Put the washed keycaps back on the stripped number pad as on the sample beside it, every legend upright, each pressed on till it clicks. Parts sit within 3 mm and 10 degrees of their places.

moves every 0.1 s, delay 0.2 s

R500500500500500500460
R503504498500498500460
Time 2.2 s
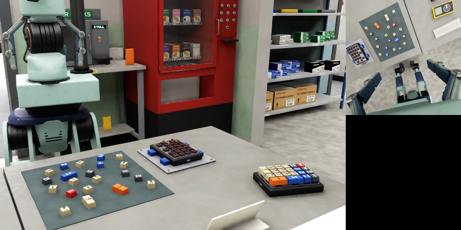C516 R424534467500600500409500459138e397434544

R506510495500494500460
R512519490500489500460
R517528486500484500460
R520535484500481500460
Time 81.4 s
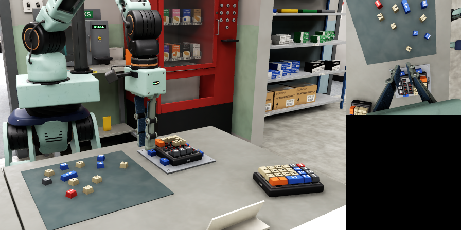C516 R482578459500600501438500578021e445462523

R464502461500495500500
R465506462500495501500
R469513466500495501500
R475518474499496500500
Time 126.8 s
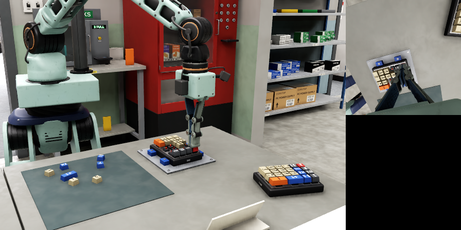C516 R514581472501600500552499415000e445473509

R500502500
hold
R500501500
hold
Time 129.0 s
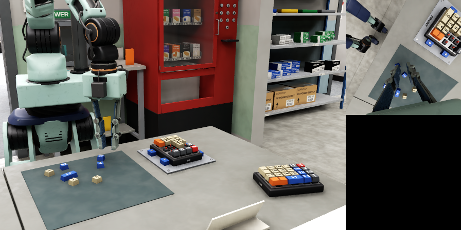C516 R457583470501600500599499485022e407451508

hold
R500500500
hold
hold
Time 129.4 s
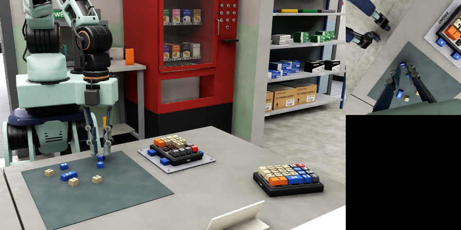C516 R453586470500600500600500491022e405452506

hold
R499503500
R499505499
R499505499
R500504499
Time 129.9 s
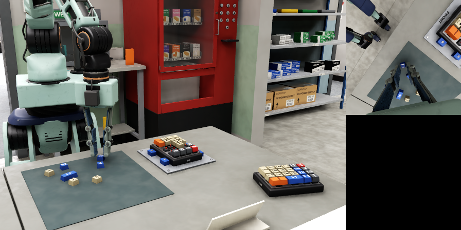C516 R453587470500600500600500491022e406452506

R500503500
R501502500
hold
hold
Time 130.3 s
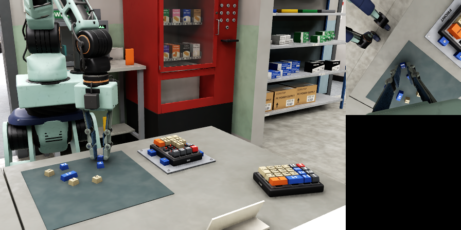C516 R453589470500600500600500491022e406453505

R500500500500500500489
hold
hold
hold
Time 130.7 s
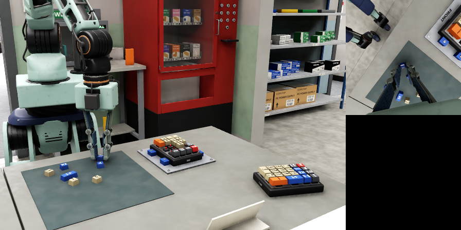C516 R453589470500600500600500491016e406453505

hold
R499500500500500500495
hold
R500500500
hold
R500499500
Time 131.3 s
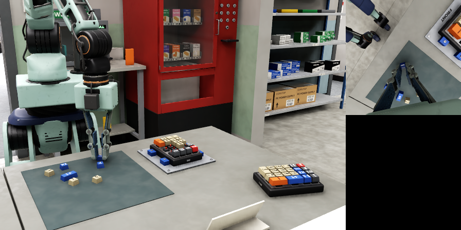C516 R453589470500600500600500491015e406453505

R500494500
R501488500500501500500
R505487500500507500500
R509489500500514500500
R515488500501523500500
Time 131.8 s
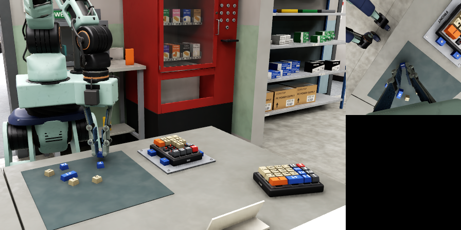C516 R453585470500600500599500489015e406452506

R521485499500531500500
R524485498500536500500
R526488499500539500500
R527493499500540500500
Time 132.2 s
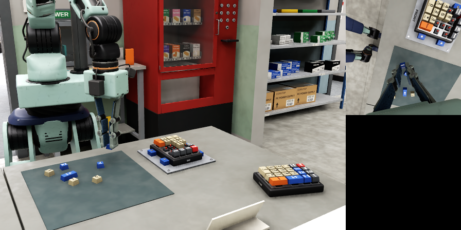C516 R460580470500600500588500452015e409451510

R527497499500540500500
R526498499499540500500
R526499499499540500500
R526500499500540499500
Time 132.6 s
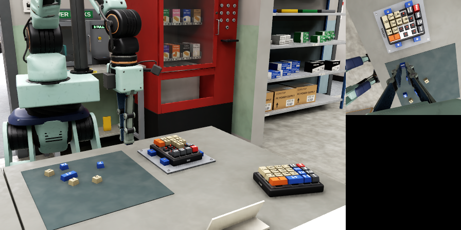C516 R472577469500600500544500410015e418452512

R526500499500540499500
R526500499499540500500
R526501499499540500500e526510509
R526502499500540499500
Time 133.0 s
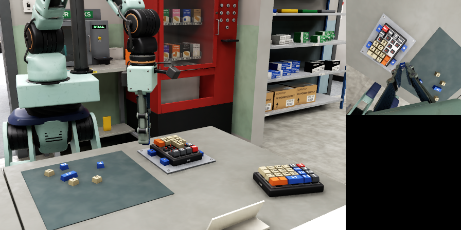C516 R483577469500600500484500401015e428455515

R526502499500539499500
R522503499500534500500
R518503500499527500500
R512502500499518499500
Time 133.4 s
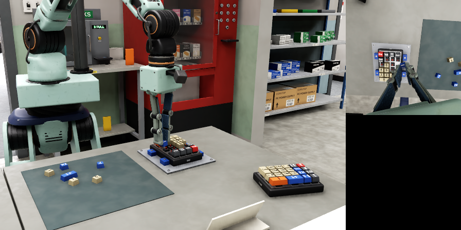C516 R495577469500600500431500428015e439460518

R506501500500510499500
R502500499500505499500
hold
R500500500500500500500
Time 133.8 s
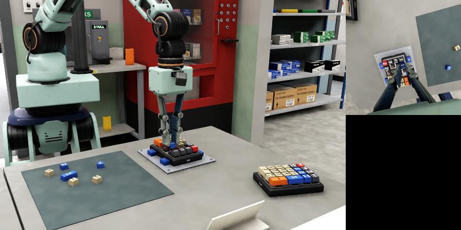C516 R499578469501600500416500446015e443463519

hold
hold
R500504501500500500490
R500508502
R500509502
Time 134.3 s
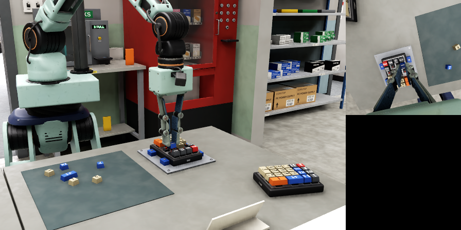C516 R499578469501600500415501447015e443463519

R500507501
R500506500
R500506500
R500507500
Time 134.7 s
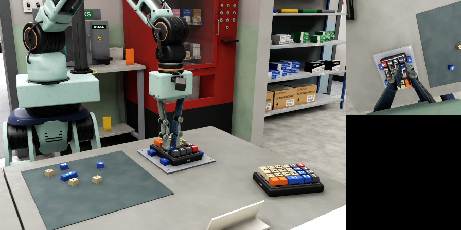C516 R499582470501600500415501447014e444464519

R500509500
R500510500
R500508500
R500504500
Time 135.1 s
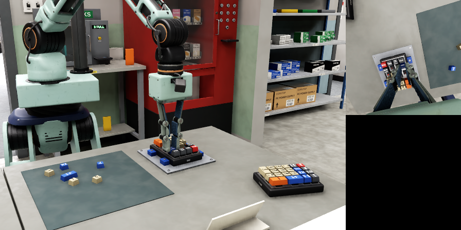C516 R499582469501600500415501447014e445465519

R500501500
R500500500
hold
hold
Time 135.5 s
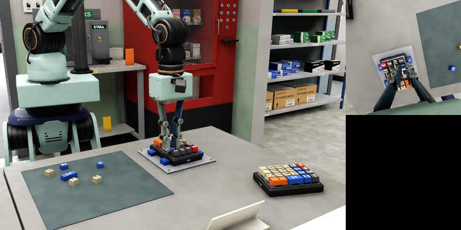C516 R499582469501600500415501447014e445465519

R500500500500500500510
R500500500500500500507
hold
hold
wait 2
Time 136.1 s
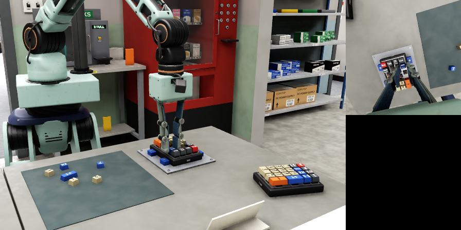C516 R499582469501600500415501447022e445465519

R500493500
R499487499500499500500
R492489497500494500500
R483495493500486501500
R473497488500477501500
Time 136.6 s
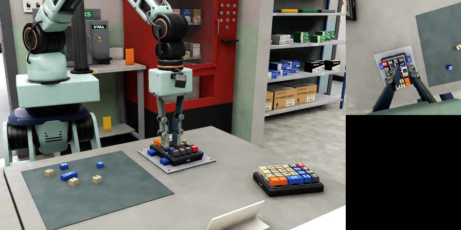C516 R499579469501600500416501445022e444463519

R466498486501470500500
R459498483501464500500
R456499482500462500500
R454500481500460500500
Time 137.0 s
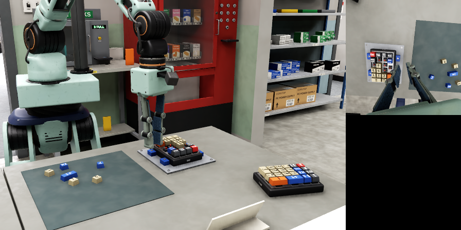C516 R486578464500600500443500418022e436459516

R455501482500460501500
R455501482500461501500
R455501481500460500500
R455503480500460500500
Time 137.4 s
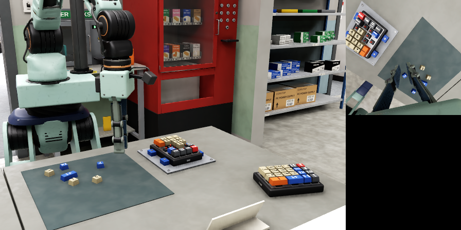C516 R466578455500600500499500400022e422456509

R456507482500462501500
R462514485500467501500
R470518488500473500500
R480516492500481500500
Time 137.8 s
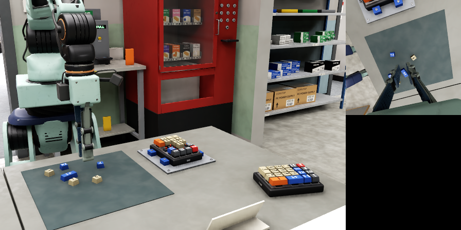C516 R447580447500600500555500416022e408455503

R489509496500490500500
R495505498500495501500
hold
hold
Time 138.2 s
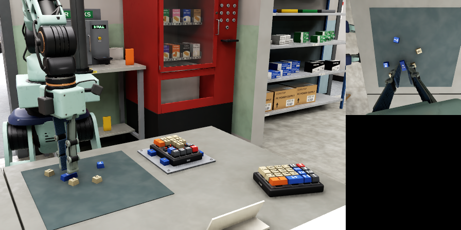C516 R439586444501600500574500432022e402458498

hold
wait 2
R500503500
R500506500
R500507501
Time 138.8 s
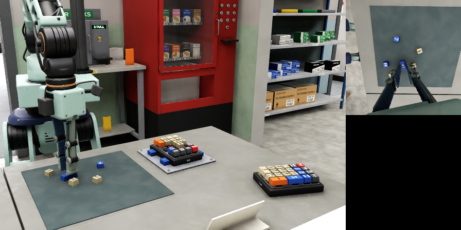C516 R439586444500600500574500433022e402459498

R500506501
R500504500
hold
hold
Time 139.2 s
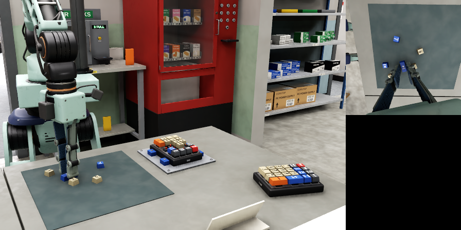C516 R439588444500600500574500433022e403460497

R500500500500500500489
hold
hold
hold
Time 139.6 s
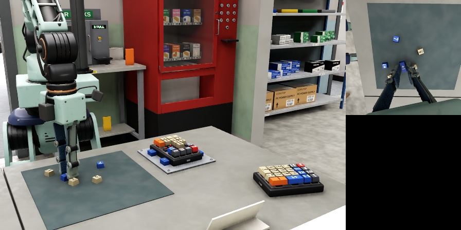C516 R439589444500600500574500433018e403460497

hold
hold
R500494500
R501487501500501500500
R507484504500507500500
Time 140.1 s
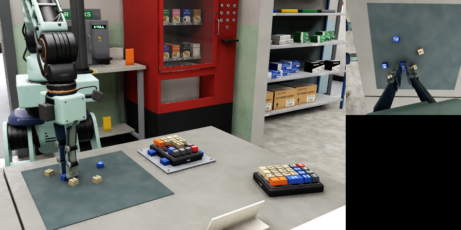C516 R439589444500600500574500433015e403460497

R515484508500514500500
R526482513500523500500
R534481518500530500500
R539487521500535500500
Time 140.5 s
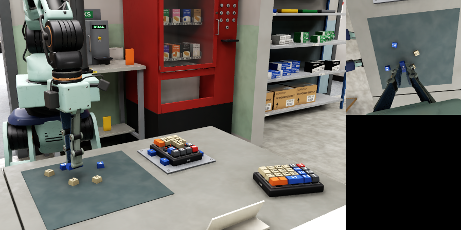C516 R444582446500600500563500422015e404457501

R542494522500539500500
R542499522501540500500
R543500523500540500500
R543500523500540499500
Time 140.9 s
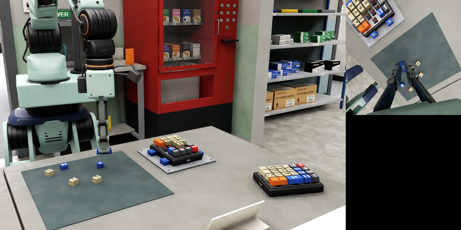C516 R461577456500600500513500401015e415454508

R543500522500540499500
R543500522500540499500e532506519
R542501522500538500500e531507519
R537503520500533500500
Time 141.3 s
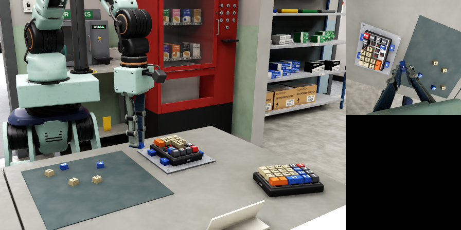C516 R480577466500600500454500411015e428455514

R528504515499527499500
R518503510500518499500
R512502506500511499500
R505501502500505500500
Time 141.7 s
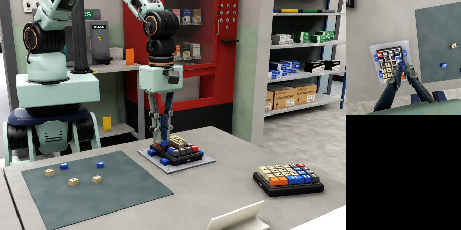C516 R494578474500600500419500441015e440458521

hold
hold
hold
hold
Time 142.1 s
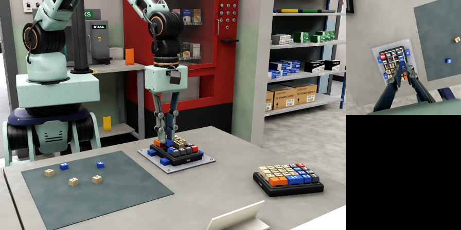C516 R496579475500600500415500447015e442459523

R500504500500501500490
R499507499
R499508499
R500506500
R500506501
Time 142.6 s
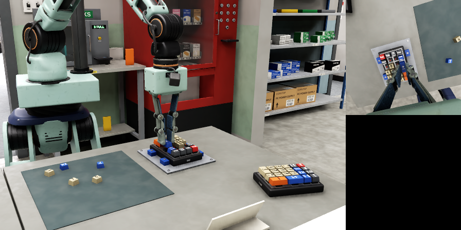C516 R496580475500600500415500448015e442460522

R500507500
R500507499
R500509500
R500510500
